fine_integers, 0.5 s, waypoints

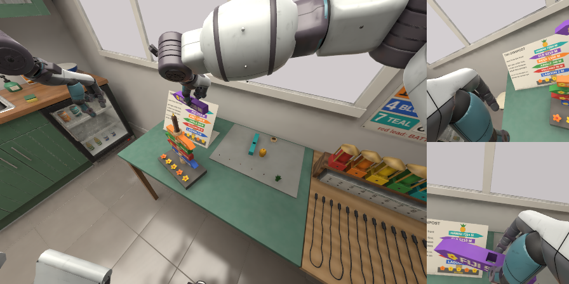R 645 215 446, 20 31 -93, 84 -54 0, 11, tips 23 36 153, 25 80 155, 9 56 79. L 509 567 446, 0 0 -100, -98 -17 0, 26, tips 22 -26 153, 22 -90 155, 9 -54 92. Base. Head 12 46. Camera 134 17 750, 68 15 -71, 22 -98 0
64479,21516,44636,-25566,-14079,-4963,1137,2307,3635,15286,2525,8012,15454,868,5613,7883,50888,56746,44579,-24059,20187,-79,2560,2197,-2632,15320,2191,-9017,15483,878,-5448,9244,0,0,0,2177,7954

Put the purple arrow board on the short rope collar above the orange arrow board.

59944,24781,44248,-25508,-14164,-4958,0,2710,6362,14369,2819,5329,14491,870,5622,7885,50858,56759,44562,-24056,20185,-87,2551,2261,-2616,15314,2216,-8960,15483,874,-5387,9172,-8,1,0,2166,7953
